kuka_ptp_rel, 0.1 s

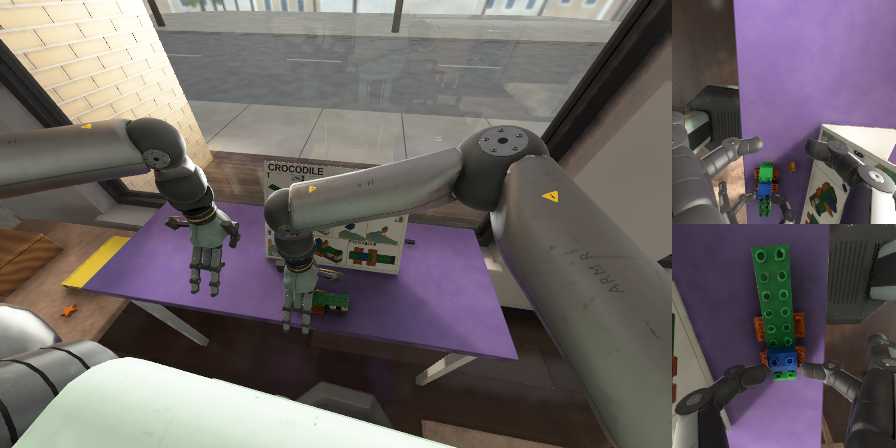R joints 102 -15 -108 93 -68 11 15, 375 153 51, -1 0 -100, -100 -5 1, 32, tips 0 -26 128, 23 93 137, 0 24 130, -23 93 137. L joints 126 71 -123 128 -84 9 -32, 395 360 131, 0 0 -100, 100 6 0, 43, tips 0 31 130, 23 -103 129, 0 -29 131, -23 -103 129. Torso joints 594. Base. Camera 132 20 610, 66 14 -74, 21 -98 0

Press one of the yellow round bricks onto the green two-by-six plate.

R: PTP_REL {A1 0.57, A2 0.62, A3 0.56, A4 0.71, A5 -0.38, A6 0.36, A7 0.10}
R: GRIP(41.7)
R: SET_thumb({thumb_x 0.0, thumb_y -2.0, thumb_z 0.1})
R: SET_middle({middle_x 0.0, middle_y 2.2, middle_z 0.0})
R: SET_ring({ring_x 0.0, ring_y 1.2, ring_z -1.2})
L: GRIP(31.4)
L: SET_thumb({thumb_x 0.0, thumb_y -2.0, thumb_z 0.0})
L: SET_middle({middle_x 0.0, middle_y 1.6, middle_z 0.0})
